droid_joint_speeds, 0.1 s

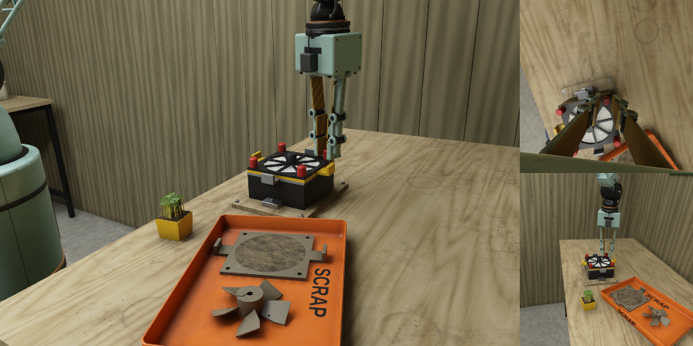R joints 52 38 106 0 36 -30, 486 -591 113, 0 0 -100, -37 -93 0, 28. Torso joints 148. Base. Camera -371 -1000 408, 77 53 -35, 55 -83 -5

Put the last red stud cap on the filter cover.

[0.00, 0.00, 0.00, 0.00, 0.00, 0.00, 0.83, 0.000, 0.000, 0.000, 0.00]
